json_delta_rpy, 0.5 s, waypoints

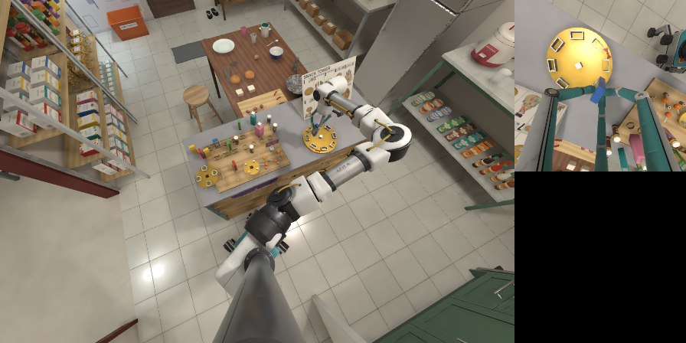R 162 -764 179, -3 -1 -100, 47 88 -2, 10, tips 0 -17 199, 6 7 198, -5 7 198. Base. Head -50 68. Camera 22 -56 1041, 24 -28 -93, -76 -65 0

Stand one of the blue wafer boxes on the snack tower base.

{"arm": {"position": {"x": -90.2, "y": -124.6, "z": -40.9}, "rotation": {"roll": -1.2, "pitch": 0.1, "yaw": -13.9}, "grip": 0.00, "thumb": {"thumb_x": 0.0, "thumb_y": 12.2, "thumb_z": -3.7}, "index": {"index_x": -7.0, "index_y": -8.8, "index_z": -3.9}, "middle": {"middle_x": 8.0, "middle_y": -9.8, "middle_z": -4.0}}, "base": {"forward": 0.0, "left": 0.1, "turn_left": 0.0}, "head": {"pan": 0.1, "tilt": 0.0}}
